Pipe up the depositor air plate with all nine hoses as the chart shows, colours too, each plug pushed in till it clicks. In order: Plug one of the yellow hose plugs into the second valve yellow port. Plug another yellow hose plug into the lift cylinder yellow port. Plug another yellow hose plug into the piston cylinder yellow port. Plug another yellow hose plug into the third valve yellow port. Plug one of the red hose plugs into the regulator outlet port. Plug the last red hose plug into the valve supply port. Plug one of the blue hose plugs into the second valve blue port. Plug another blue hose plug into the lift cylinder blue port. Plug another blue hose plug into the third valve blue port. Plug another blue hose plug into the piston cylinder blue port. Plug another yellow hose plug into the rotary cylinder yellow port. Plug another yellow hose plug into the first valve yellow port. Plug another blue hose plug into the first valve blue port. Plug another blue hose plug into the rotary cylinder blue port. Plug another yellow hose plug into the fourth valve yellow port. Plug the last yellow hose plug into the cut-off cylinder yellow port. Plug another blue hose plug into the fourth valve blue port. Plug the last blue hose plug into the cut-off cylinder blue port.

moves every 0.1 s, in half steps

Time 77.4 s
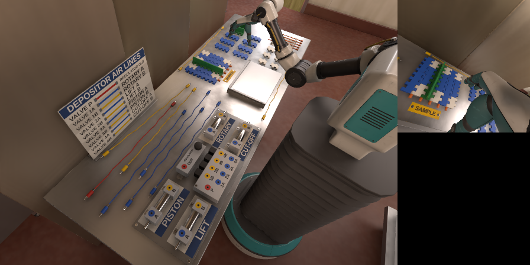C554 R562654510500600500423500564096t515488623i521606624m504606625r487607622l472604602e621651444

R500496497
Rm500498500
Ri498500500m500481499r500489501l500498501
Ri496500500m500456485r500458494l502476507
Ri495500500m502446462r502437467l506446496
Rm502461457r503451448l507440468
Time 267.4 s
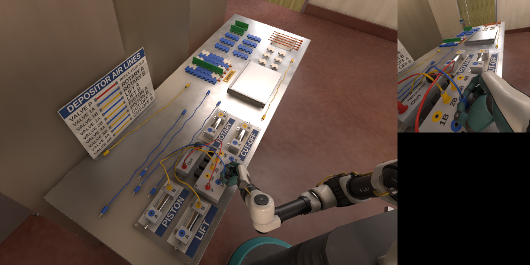C554 R537698345432564535543495590002t522535607i519558609m507545563r490543556l478542551e635672320

Rt500524483m500500499
Rt500522485i505478484
Rt499519487i504480486
Rt500522485i505478484
Rt500524483i506476482
R499496498t500513492i503487492
R499500498t501500500i500499500
R499502498500502500500t500498500i500502500
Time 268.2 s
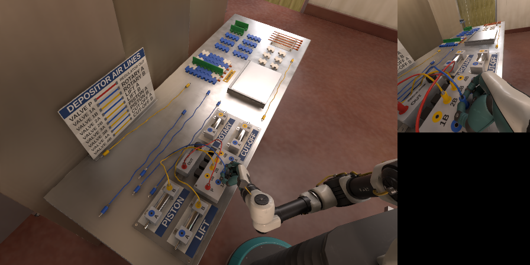C554 R536697346432564536543495590002t521534607i518558609m507545562r490543556l478542551e635672320

Rt501495502i500504500
Rt499493500i499509499m500499503r500499502l500499501
Rt497494499i499507499m500499506r501496504l501497503
R506492493t497498498i500503499r500498508l500499504
R521482487t498501499m499500506r500499507l500499503
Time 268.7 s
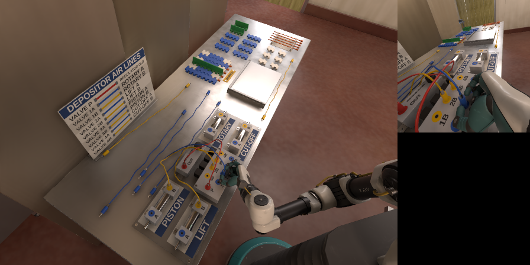C554 R537698345432564536543495590013t519527607i517567608m507544568r490540560l479540554e635673320

R533458480t499501500i500499500m499500506r500500505l500499505
R536428478502498499500t499501500r500500503
R523398482501492497500l501500504
R501382487502480495500m500500501
R464388491502470490500
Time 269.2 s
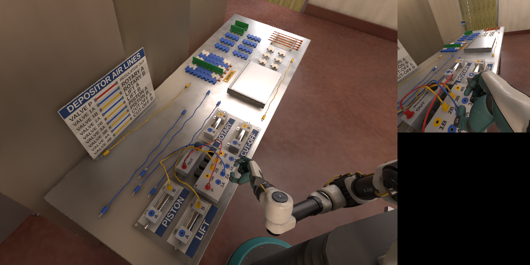C554 R543683342432565534540495591012t518528606i517566608m506544573r490540566l479539559e639671321

R422410496505462487500m500500501
R387440495505456485500
R370466496504450483500
R365482494503446481500
R363490494505444481500
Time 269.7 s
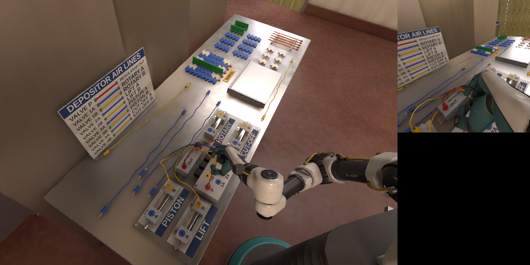C554 R518667340432573509502489599011t518529606i517566608m506544574r490540566l479539560e618665340

R363494494505442481500
R361496495504440479500
R364498496504440479500
R361502495502440480500
R368516495503442481500
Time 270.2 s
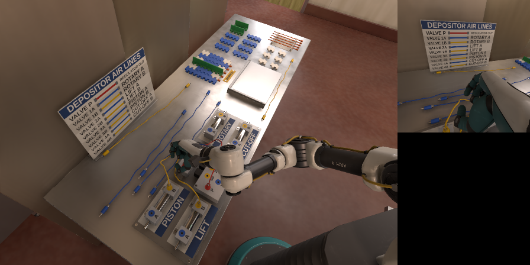C554 R487668339449584483454490588011t518529606i517566608m506544574r490540566l479539560e597656347

R374538494504444483500
R392568495504448483500
R409596495502452484500
R431608496501458487500
R448610496502466490500
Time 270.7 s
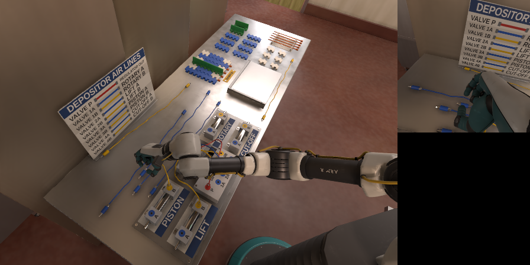C554 R463684338472590468421497561011t518529606i517566608m506544574r490540566l479539560e576656333

R468600496501476493500
R485586495503486497500
R497560497502494499500
R503532497500498500500
hold
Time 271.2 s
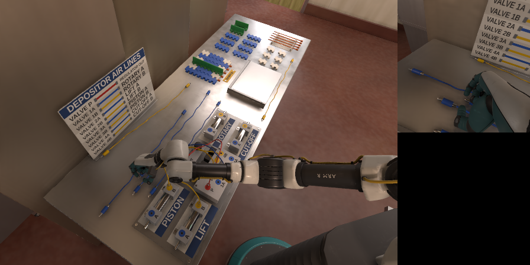C554 R458702337479591465414500551011t518529606i517566608m506544574r490540566l479539560e570656326

hold
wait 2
R503496497
R506496498
hold
hold
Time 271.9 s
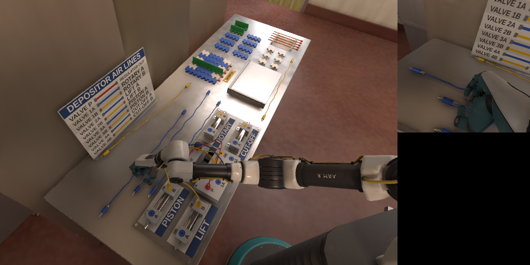C554 R459702337479591465414500551011t518529606i517566608m506544574r490540566l479539560e570656326

hold
R489500474
R477508451
R469516437
R473522446
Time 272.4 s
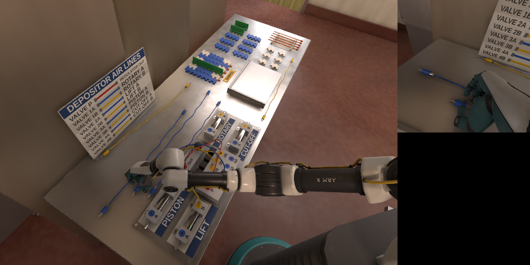C554 R454705329479591465414500551011t518529606i517566608m506544574r490540566l479539560e566656320

R483526466
R496526486
R507516506
R513504516
R517498521
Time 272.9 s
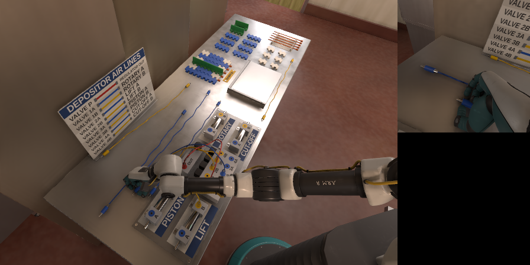C554 R454709328479591465414500551011t518529606i517566608m506544574r490540566l479539560e564655316

R517498521
R514502512
R508504503
hold
hold
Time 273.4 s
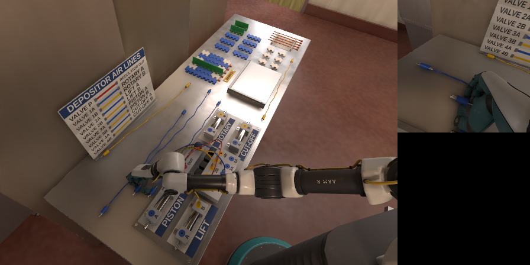C554 R455710331479591465414499551011t518529606i517566608m506544574r490540566l479539560e566656318

hold
Rt499504500i500495500
hold
Ri501495500
Ri501495500
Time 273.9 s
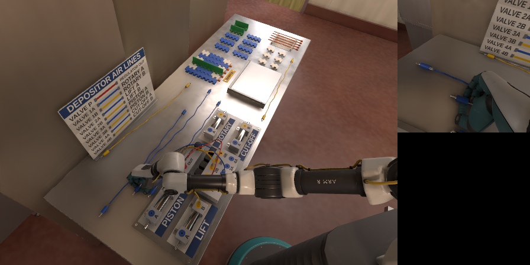C554 R456710331479591465414500551005t518532606i518561608m506544574r490540566l479539560e566656318

Rt500502500i501495500
Rt500502501i500495501
Rt500500499i500499499
Rt500504498i500496497m500500497r500501498l500500498
Rt501507496i501493495r500500497
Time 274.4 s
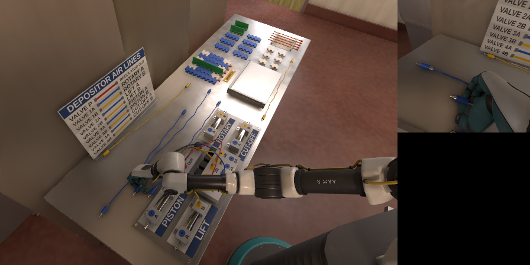C554 R455710331479591465414500551003t518533605i518558607m506544572r490540565l479539559e566656318

Rm500500497r500500497l501500497
R504500498t500508497i501492497m500500497r500500497
R504492498m500500497r500500497l501500498
R504480498m500500497r500500497l500500498
R504458498503498501500m500500497r500500497l500500498
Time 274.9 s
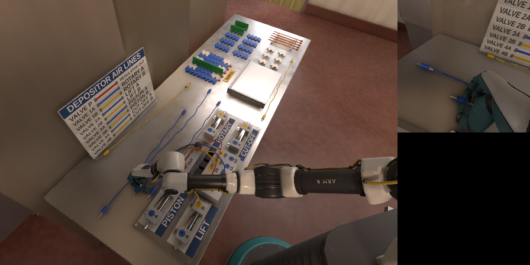C554 R456709331479591465414500551002t517534606i518558607m506544568r490540560l479539555e566656318

R503432497506496504500t501505498i501494497m500500497l500500498
R509406490517484510500t501502499i501497499m500500497r500501497l500501498
R515390483530472515500m500500497l500501498
R519384479542460522500t500503498i501496498m500501498
R521388478547456524500t500504498i501494497r499501499l500501499
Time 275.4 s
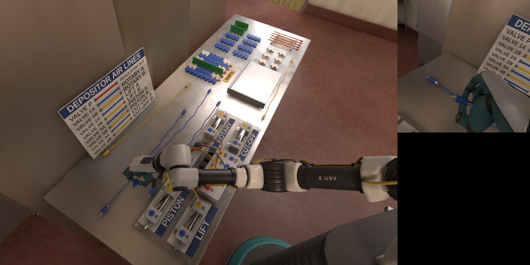C554 R458687328474595481407481532002t518534606i519558608m506545563r490541557l479541552e572658324

R524400475548454526500t500505497l500501499
R525408472547456524500t500506497i501493496r500501499
R532418467547454524500t501507497i501492496r500502499
R537426463548454526500t501508496i501491495
R546444455548454526500
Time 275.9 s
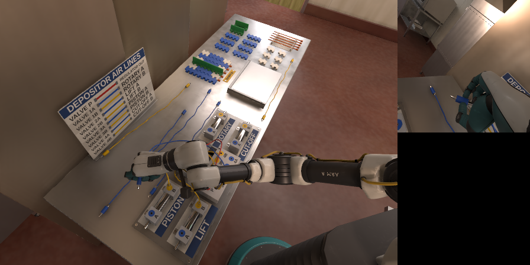C554 R464667322457590506410458485002t518534606i518557607m506545563r490543556l478541551e580660332

R552458448548456526500t501509496i502491496
R559478443547456524500
R561492440547456524500
R563502439547454524500
R564502441547454524500
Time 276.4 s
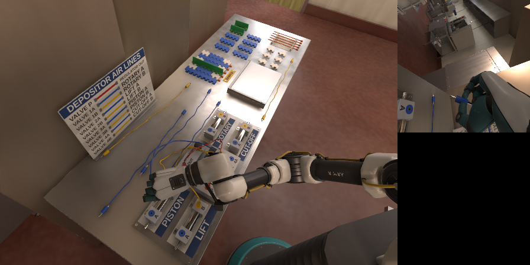C554 R477663310436574519433458439002t518534606i519557608m506545563r490543556l478541551e594664336

R564504441547454524500
R565504438548456526500
R570510434548454526500
R570516434547454524500
R565542438547456524500
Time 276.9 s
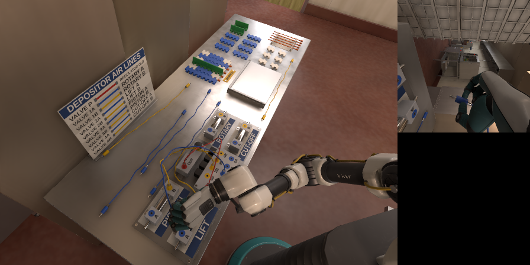C554 R492665295416551516469479407002t518534606i519557608m506545563r490543556l478541551e608667336

R553566450544458523500
R534586468536466518500
R515586485524474512500
R503576497513486505500
R499556498505494502500t500507497i500494497m500500499
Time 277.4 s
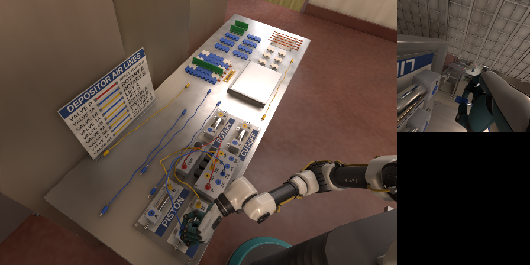C554 R498683290408538508491498400002t518534606i519557608m506545563r490543556l478541551e619670331

R499530498t501504498i500496498
R501512497t500504498
Rm500500501
hold
hold
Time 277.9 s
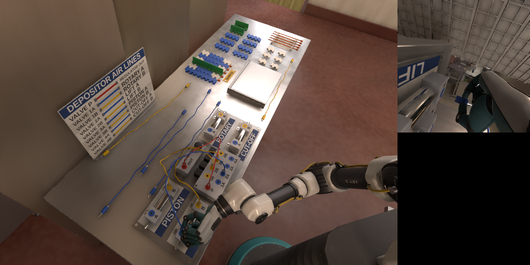C554 R498686290408538507491498400002t518534606i519557608m506545563r490543556l478541551e620670330

hold
hold
R497496497
hold
hold
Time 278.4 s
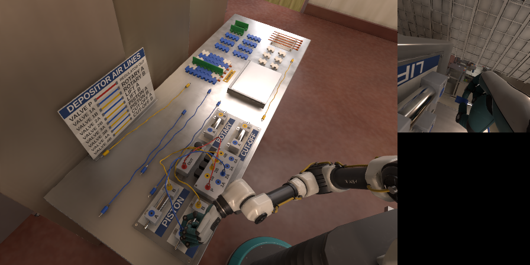C554 R497685290408538507491498400002t518534606i519557608m506545563r490543556l478541551e619671330

hold
R498506496
R498512496498500501500
R498518496
R500516496
R501516497
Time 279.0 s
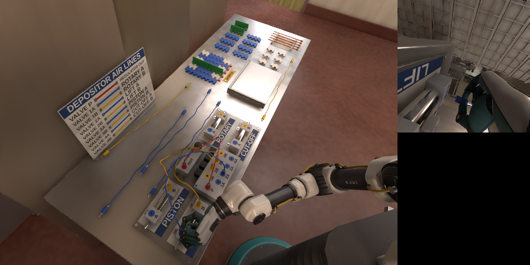C554 R497688289408538507491497400002t518534606i519557608m506545563r490543556l478541551e619671329

R501512497
R499510498
R499508498
hold
hold
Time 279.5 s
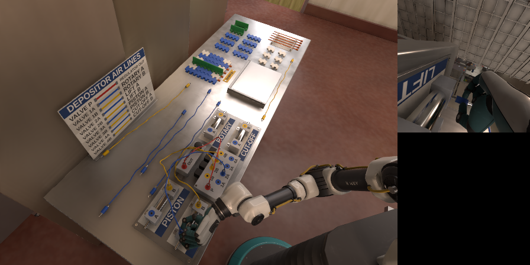C554 R497691289408538507491497400002t517534606i519557608m506545563r490543556l478541551e620671328

hold
Rt501504498i501495497
R501504497t502509496i502491495m500500501r500499501l500500501
R502510499499500503500t503515492i503486491
R501518502494500502500t503521487i504480486r500500501
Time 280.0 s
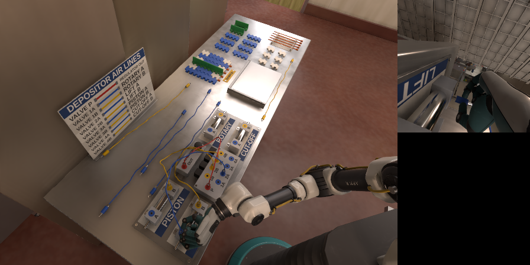C554 R497691289407537507491497400002t517534606i519557608m506545564r490542557l478541552e620672328

R503524507492500501500t504523485i505479484m500500499r500501500l501500500
R499524507492500501500t504524484i505478483r500501499l501500499
R497522503493500499500l500500499
R497522497t504523485
R502522495
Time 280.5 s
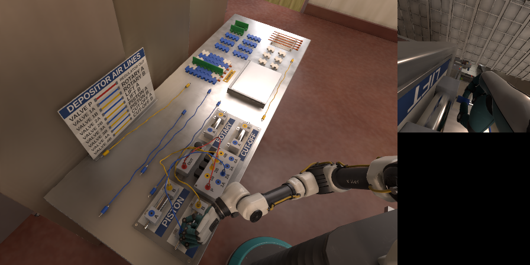C554 R497693290407536505492491401001t516536605i518558608m506545563r490543556l478542551e620670330

R507522495
R511522500499500498500
R508518503
R503514507
R500516506
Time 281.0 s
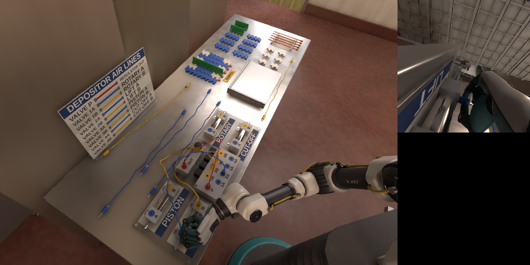C554 R497695290407536504492490401000t515536605i518558608m506545563r490543556l478541551e621670331

R498518501
R500522500
R502524499
R502520499505500496500
R500508496509500496500
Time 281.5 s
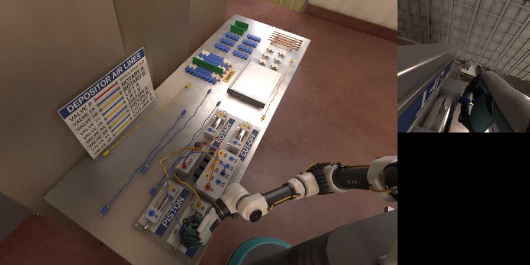C554 R497695290406535504492490401000t514536605i518558608m506545563r490543556l478542551e620671330

R498502496511500495500
R498502496
hold
hold
R499498498
R499494498
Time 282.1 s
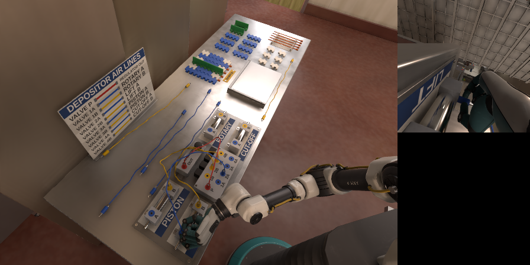C554 R497695290407537506491495400000t515536606i519558608m506545563r490543556l478541551e620671328

R499492498
Rt505521486i505478484m500500499
Rt503517490i504482488m500501498r499501499l500501499
Rt502515491i503484490
Rt503517489i504482488r500500499
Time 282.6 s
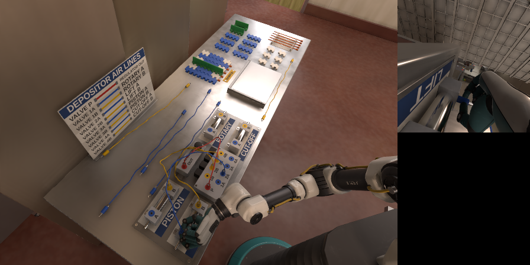C554 R497694290407537506491495400001t517536606i519558608m506546562r490543555l477542550e620671328

Rt503520487i504480486m500500501
R501498497t501511494i502489493m500500501
R499500498t499500500i500499500m500500499
Rt500498500i500502500m500500499
R499500498t500496500i499504500
Rt501492500i499508499m500499503r500499502l501499502
Rt501492500i499508499m500498507r500498506l500499503
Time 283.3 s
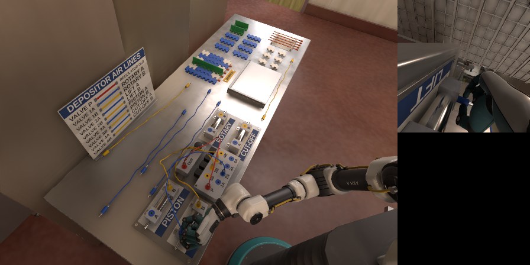C554 R497694290407537506491495400009t516530606i518562608m506545562r490543556l478542551e620671328

R507494497t501497501i500504500m500499506r500499504l500499504
R524484496t501501500m500500506r500498506l501498506
R537462495t500502500i500499500m500500506r500499505
R542436496r500499505l501500502
R533408497499506498500m500499503r500500502l500500502
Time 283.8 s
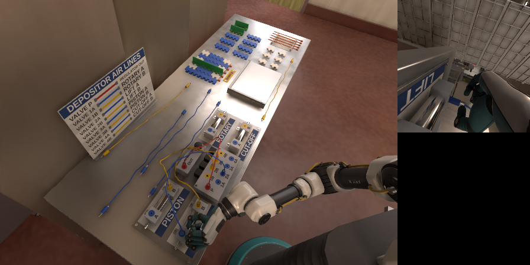C554 R503688289407537506492495400012t517528606i517566608m506544572r490540564l479540558e625670331

R520388500496518495500m500500502r500500501
R501390523492532492500r500500501
R479416559491544489500
R462452590489550485500
R452478607487554484500
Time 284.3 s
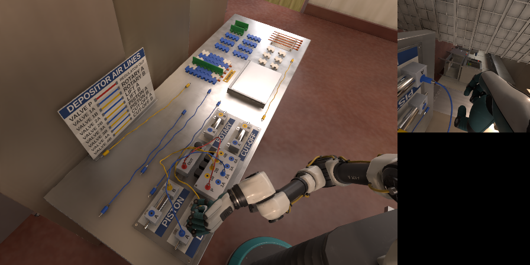C554 R502668299414545526467491406012t517528606i517566608m506544574r490540566l478540559e622667337

R448490615488554486500
R449494617490552487500
R454496608493544488500
R460496595494536492500
R471498571496524495500
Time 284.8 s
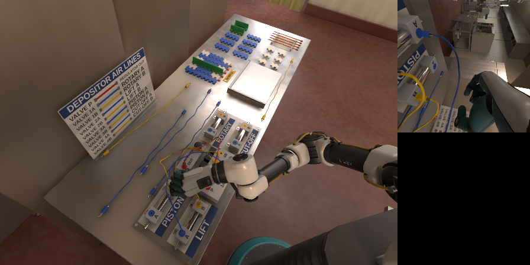C554 R492667326434556550434489426012t517528606i517566608m506544574r490540566l478540559e610655353

R483498537
hold
hold
hold
hold
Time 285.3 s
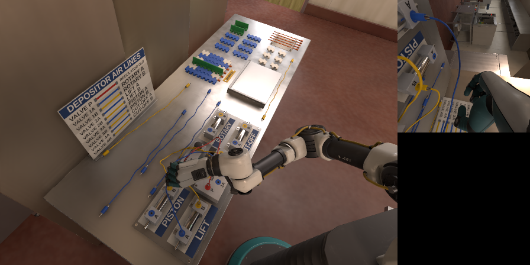C554 R490667332438557553430489430012t517528606i517566608m506544574r490540566l478540559e608652355

hold
B501499497
B505494487
B511488472
B517482457
B522476444
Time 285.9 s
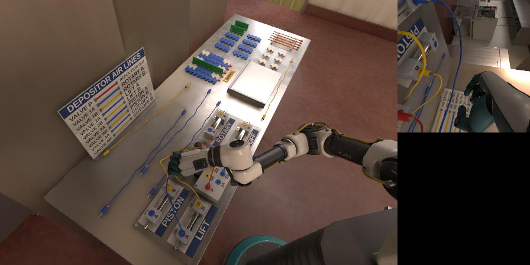C554 R492667344441557558425489435012t517528606i517566608m506544574r490540566l478540559e611651360

B525472434
B528469427
B529467423
R502496496 B529466422
B527468426
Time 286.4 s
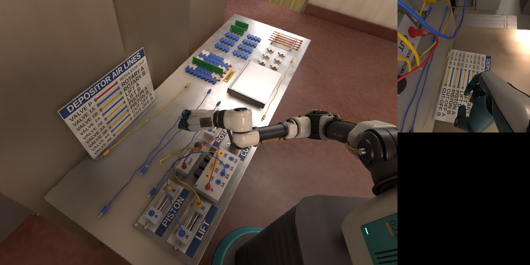C554 R502667390458557570411489456012t517528606i517566608m506544574r490540566l478540559e622651375

B525471432
B522475443
B518481455
B512487468
B506494484
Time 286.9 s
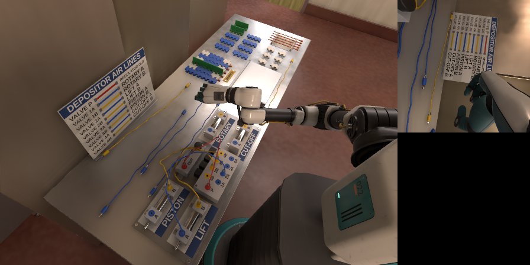C554 R518668422472557577404489473012t517528606i517566608m506544574r490540566l478540559e633651383

hold
hold
hold
hold
hold
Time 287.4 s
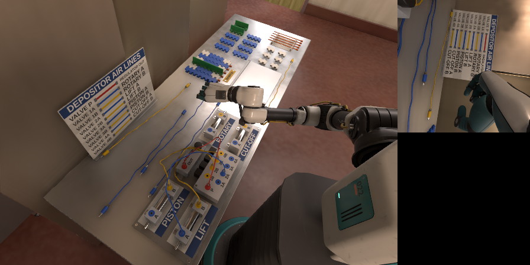C554 R520667422473557577404489474012t517528606i517566608m506544574r490540566l478540559e633651384

R502504537497508498500
R510508573494518498500
R513514608490532497500
R515520619486542495500
R514528624483548492500
